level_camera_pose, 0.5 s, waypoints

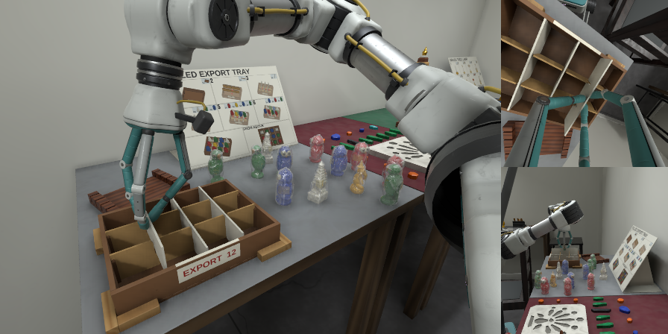R -165 241 342, -19 97 -14, -82 -24 -52, 10, tips 0 -4 197, 14 7 200, -14 7 200. Base. Camera 320, 0 41 91, 100 1 0
R459560335481597486418476448010t500500500i500500500m500500500 B500500500

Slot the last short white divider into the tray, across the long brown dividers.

R459567335481597486418476448007t500508497i499493499m500494499
